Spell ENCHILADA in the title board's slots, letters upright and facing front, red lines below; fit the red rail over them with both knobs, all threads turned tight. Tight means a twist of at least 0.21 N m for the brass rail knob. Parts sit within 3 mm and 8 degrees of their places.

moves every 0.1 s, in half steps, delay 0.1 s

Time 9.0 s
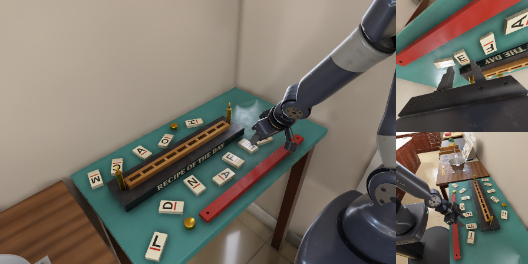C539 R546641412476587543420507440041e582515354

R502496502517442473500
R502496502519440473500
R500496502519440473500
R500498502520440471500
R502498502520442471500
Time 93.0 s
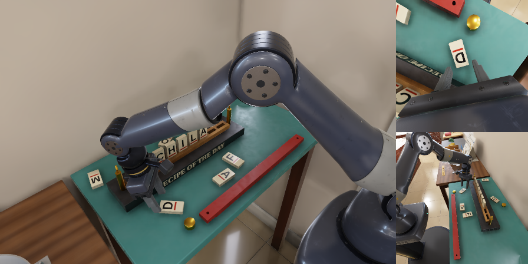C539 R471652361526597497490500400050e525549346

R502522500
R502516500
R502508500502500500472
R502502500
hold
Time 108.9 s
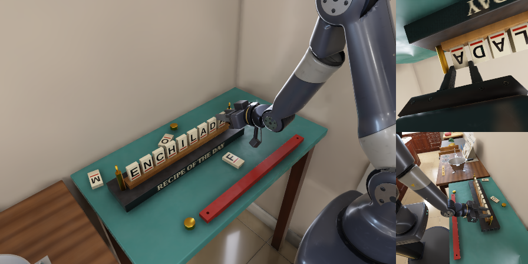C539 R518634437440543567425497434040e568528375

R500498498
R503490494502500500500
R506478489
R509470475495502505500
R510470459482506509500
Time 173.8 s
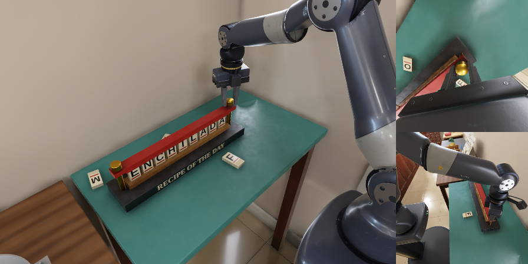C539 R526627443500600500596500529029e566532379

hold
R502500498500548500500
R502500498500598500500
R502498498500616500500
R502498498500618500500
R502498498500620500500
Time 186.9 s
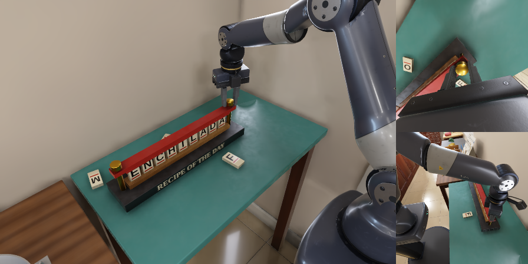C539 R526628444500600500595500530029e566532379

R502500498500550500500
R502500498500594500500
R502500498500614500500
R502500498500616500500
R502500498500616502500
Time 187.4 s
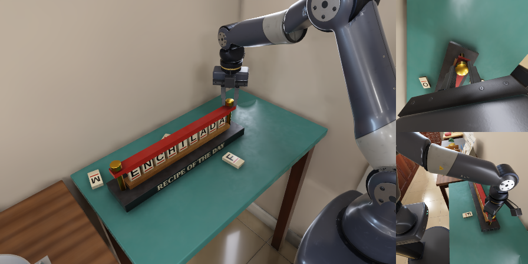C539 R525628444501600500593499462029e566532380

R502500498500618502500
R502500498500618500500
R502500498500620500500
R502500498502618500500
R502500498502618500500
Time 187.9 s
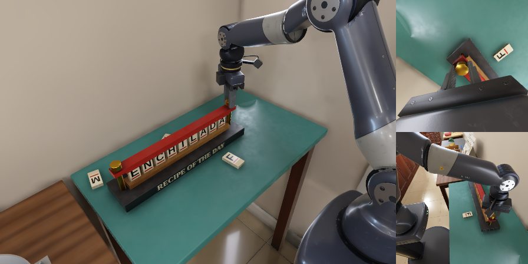C539 R525628444500600499509499400029e566532380

R502500498502620502500
R502500498502620502500
R502500498500618500500
R502500498500620500500
R502500498500618500500
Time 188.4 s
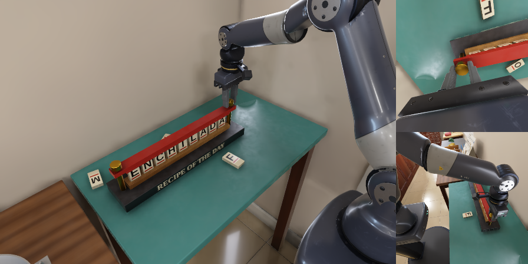C539 R525628444500600500414500448029e566532380

R502500498500618500500
R502500498500618502500
R502500498500620502500
R502500498500620502500
R502500498500618502500
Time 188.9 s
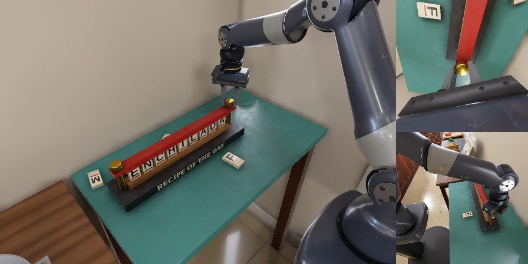C539 R526628444500600500416500554029e566532380

R502500498502618502500
R502500498502620500500
R502500498502620500500
R502500498502618500500
R502500498502620500500
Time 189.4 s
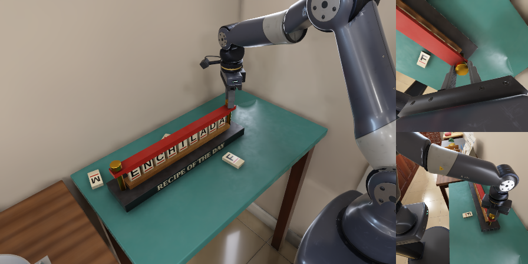C539 R526628444500600500511500599029e566532380

R502500498502610500500
R502498498502570500500
R502498498502524500500
hold
hold
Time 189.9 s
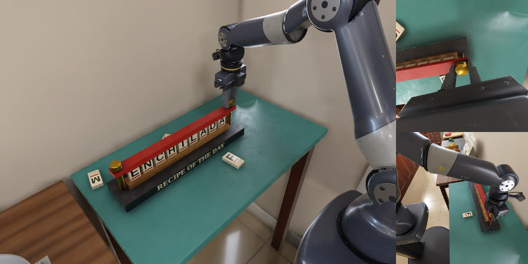C539 R526628444500600500568500573029e566532380

R502498498500500500510
R502498498500500500509
hold
hold
R500498498502490500500
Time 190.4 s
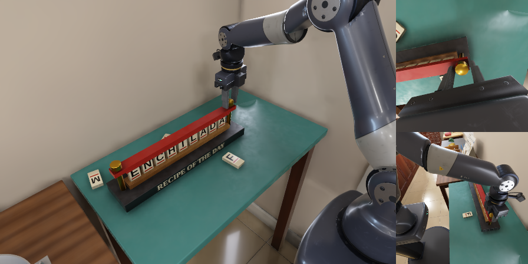C539 R526628443500600500568500573038e566532380

R500500498500450500500
R502500498500406500500
R502498500500386500500
R502496500500382500500
R502498498500382500500
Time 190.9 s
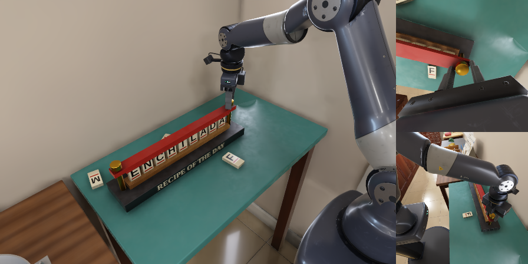C539 R526628444500600500506500600038e566532380

R502500498500382500500
R500500498500380500500
R500500500500382500500
R502498500500382500500
R502498498500384500500
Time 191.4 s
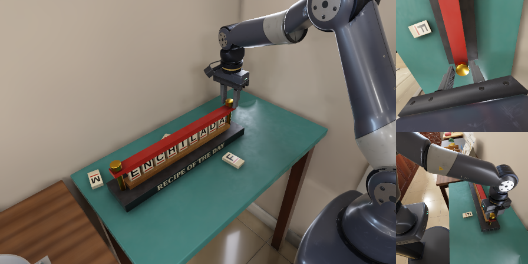C539 R525628444500600500413500550038e566532380

R502498498500380500500
R500498498500380500500
R502498498500382500500
R502498498502382500500
R502498500502382500500
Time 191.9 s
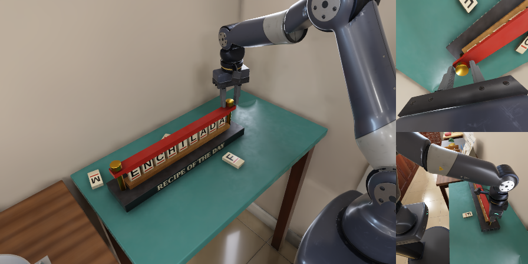C539 R526628443500600499417499445038e566532379

R500498500500382498500
R502500498500382498500
R502500498500380500500
R502498498500382500500
R500498498500382500500
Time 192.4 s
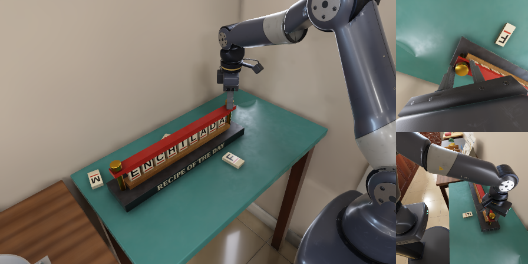C539 R526628443500600499512500401038e566532380

R500498498500382500500
R502498500500382500500
R502500500502380500500
R502500498502380500500
R502498498500382498500
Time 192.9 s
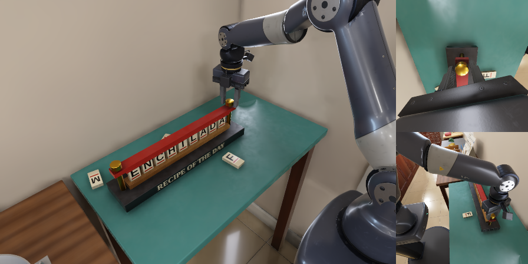C539 R526628444500600500594500467038e566532380

R502498498500390498477
R500498498500430500500
hold
hold
R502498498500508500500
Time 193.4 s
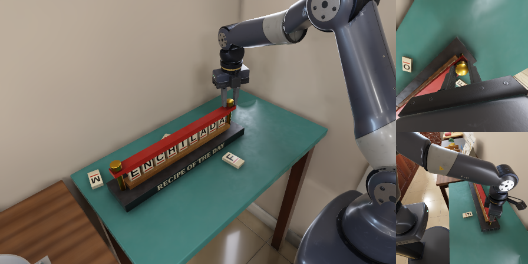C539 R526628443501600500596500530029e566532380

R502498498500550500500
R502498498500594500500
R502498498500612502500
R502498498500618502500
R502498498500620500500
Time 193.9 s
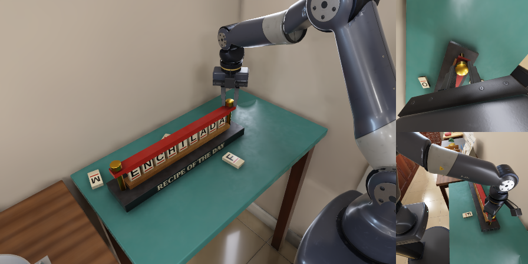C539 R525628443500600500593499463029e566532380

R502498498500620500500
R502498498502618500500
R504498499502620500500
R504498499500620500500
R504498499500618502500
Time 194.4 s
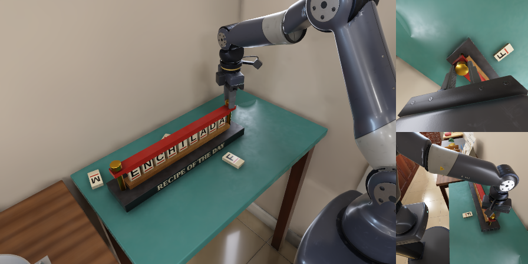C539 R525628444500600500508499400029e566532380

R504498499502618502500
R503498496500616500500
R503498496500620500500
R503498496500620500500
R503498496500620500500
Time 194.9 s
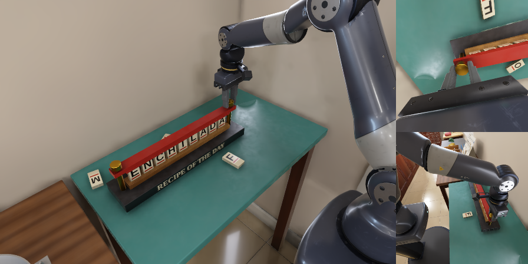C539 R525628444500600500414500449029e566532380

R503498496500618502500
R503498496500618502500
R503498496500618502500
R503498496500620502500
R501498496500618502500
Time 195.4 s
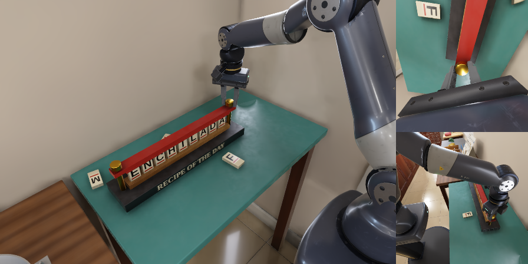C539 R526628444501600500416500554029e566532380

R501498496500618502500
R501498496500620502500
R500498498502620502500
R500498498502618502500
R500498498502618500500
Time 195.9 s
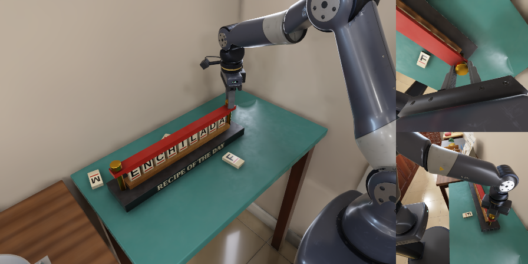C539 R526628444500600500511500599029e566532380

R500498498500610500500
R500498498500568500500
R500498498502526500500
hold
R502498498500500500500
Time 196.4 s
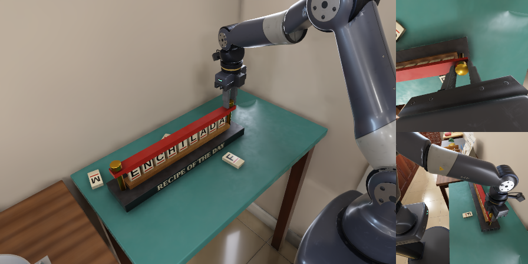C539 R526628443500600500568500573029e566532380

hold
hold
R502498498500500500510
R500498498500500500509
hold
hold
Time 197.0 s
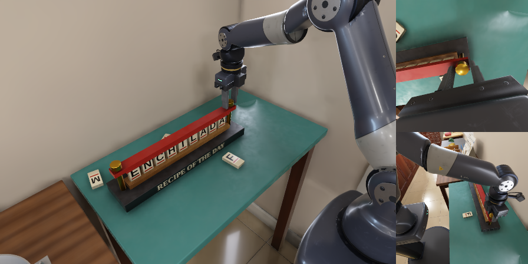C539 R525628443500600500568500573038e566532380

R502498500500492500500
R502498500500450500500
R502498498500406500500
R502500498500386500500
R502498498500382500500
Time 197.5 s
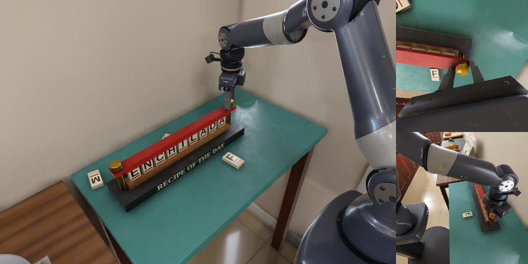C539 R526628443500600500517500599038e566532380

R502498498500382500500
R502498498500382500500
R502500500500382500500
R500500500500382500500
R500498498500382500500
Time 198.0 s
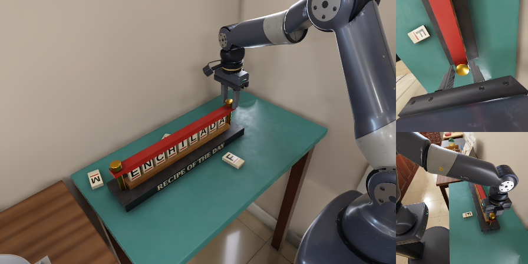C539 R526628444500600500420500560038e566532380

R502498498500380500500
R502498498500380500500
R502498498500380500500
R500498498500382500500
R502498500500380498500
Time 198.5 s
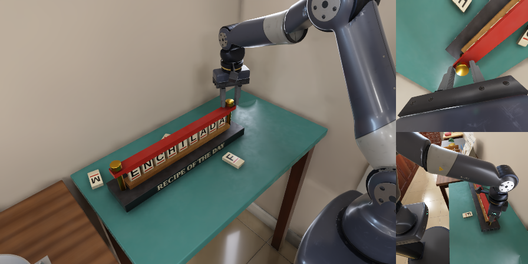C539 R526628443500600499411499454038e566532380

R502500500502382498500
R500500498500382500500
R500498498500380500500
R502498498500380500500
R502498498500382500500
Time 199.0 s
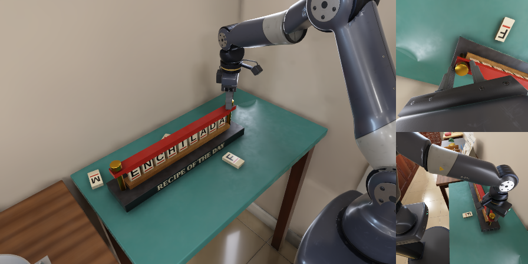C539 R526628443500600500501500400038e566532380

R502498498500382500500
R502498500500384500500
R502498500500382500500
R502500498500382500500
R502498498502382500500
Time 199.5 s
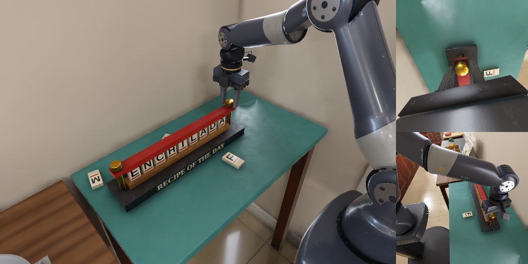C539 R526628443500600499590499456038e566532380

R500498498502382500500
R500498498500390498477
R502500498500430498500
hold
hold
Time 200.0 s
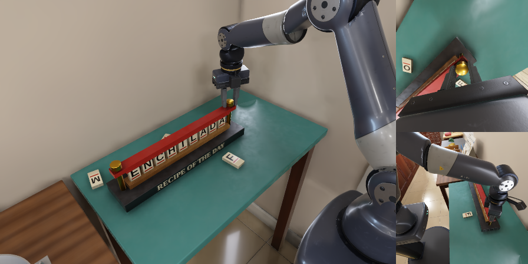C539 R526628443501600500595499530029e566532380

R502498500500508502500
R502498500500550502500
R502498500500594502500
R502498500500614502500
R502498500500618502500
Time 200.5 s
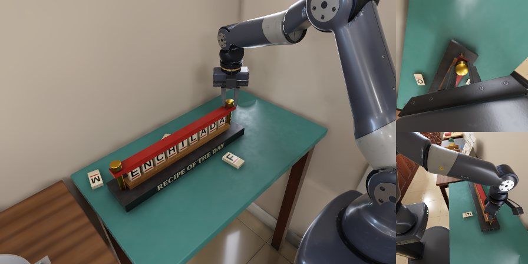C539 R525628443501600500596499473029e566532380

R502498498502620502500
R502498498502620502500
R502498498502618502500
R504498499502620502500
R504498499502620502500
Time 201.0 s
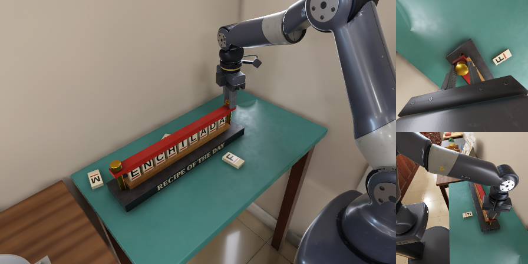C539 R525628444500600499519499402029e566532380

R504498499502616500500
R504498499500602500500
R505498497500584500500
R505498497500564500500
R505498497500550500500
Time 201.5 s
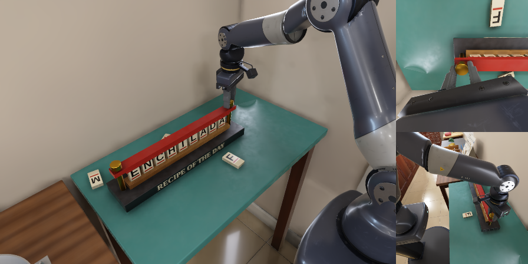C539 R525628444500600499439499421029e566532380

R505498497500540500500
R503498496500530500500
R503498496500518500500
hold
hold
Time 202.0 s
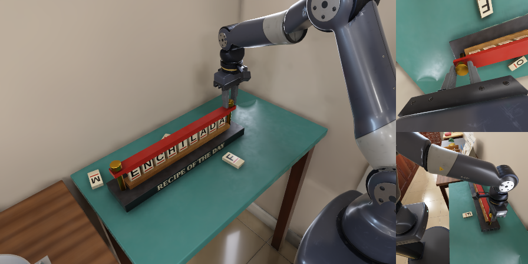C539 R525628444500600500424500436029e566532380

hold
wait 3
R502498498500502500513
hold
R502498498500502500500
hold
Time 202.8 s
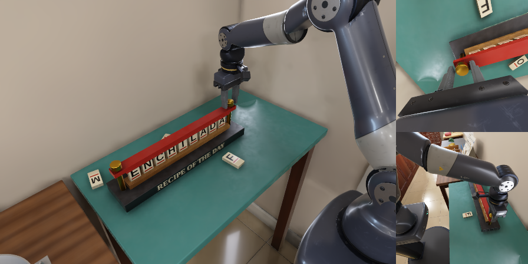C539 R526628444500600500423500436042e566532380

R500492498
R500480498504500503500
R501464494505498505500
R500448488507494505500
R499440471507486507528
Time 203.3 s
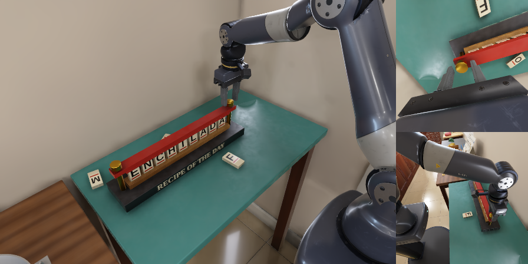C539 R525623443498600502423500436042e568528375

R497440451505476507500
R495442430504466509500
R493450417502458509500
R495454416502456509500
R496460422503460507500
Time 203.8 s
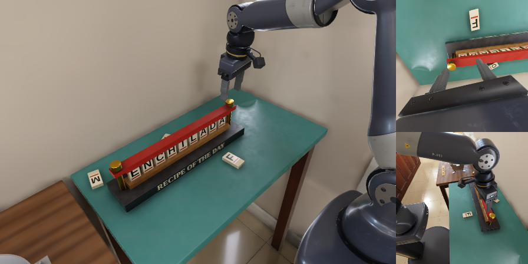C539 R524608426489599505445498417070e577517358

R495464436505466507500
R497468451505474507500
R498470467503482507500
R499474484503492505500
R499482494504498503500
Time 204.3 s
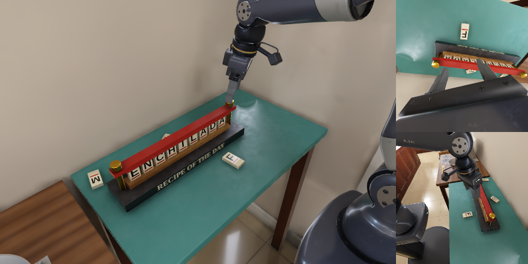C539 R523599413481598506467499405070e584513347

R500492498
hold
hold
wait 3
R502500502
hold
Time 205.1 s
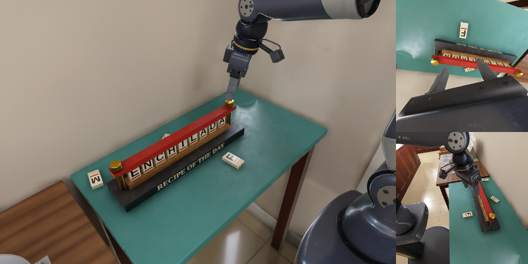C539 R523598413481598507467500405070e584513347

hold
hold
hold
hold
hold
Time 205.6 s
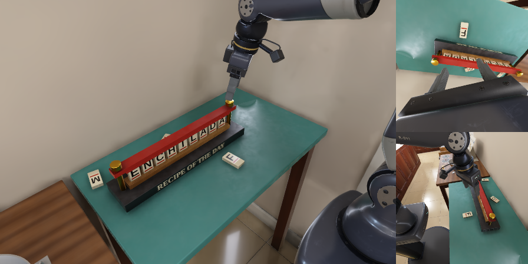C539 R523598413481598507467500405070e584513347

hold
hold
hold
hold
hold
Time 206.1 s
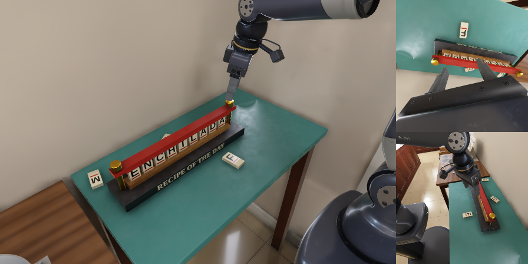C539 R523598413481598507467500405070e584513347

done
